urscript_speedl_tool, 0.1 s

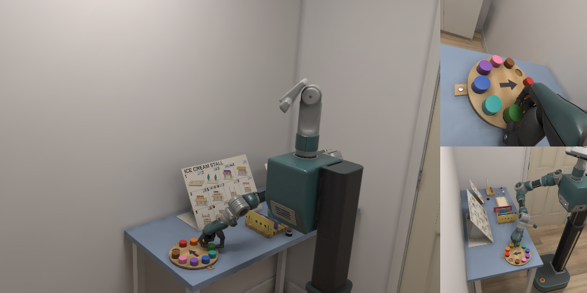R -3 890 1512, 0 100 0, -100 0 6, 16, tips 17 25 106, 17 67 108, 7 45 62, -10 43 56, -22 42 51. Base. Camera 910, 1 28 96, 100 -4 0

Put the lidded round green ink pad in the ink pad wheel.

speedl(in_tool([-0.001, 0.006, 0.011, 0.00, 0.00, 0.00]), a=5)
rq_move(253)
set_thumb([0.000, 0.000, 0.000])
set_index([0.000, 0.000, 0.000])
set_middle([0.000, 0.000, 0.000])
set_ring([0.000, 0.000, 0.000])
set_little([0.000, 0.000, 0.000])
set_base([0.000, 0.000, 0.00])
